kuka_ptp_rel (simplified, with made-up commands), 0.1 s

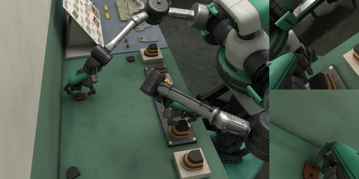R joints 123 14 -114 60 -100 64 -112, 740 -91 874, 0 0 -100, 95 -30 0, 35, tips 15 12 111, 15 81 112, 6 43 74, -10 40 66, -21 39 60. L joints 126 45 -101 100 133 -116 -124, 421 191 921, -1 3 -100, 100 -8 -1, 19, tips 17 -23 107, 17 -71 108, 6 -43 74, -10 -40 66, -22 -39 60. Torso joints 130. Camera 711 658 1624, -18 -68 -71, -96 27 -1

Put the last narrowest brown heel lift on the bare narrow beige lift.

R: GRIP(35.5)
L: GRIP(32.7)
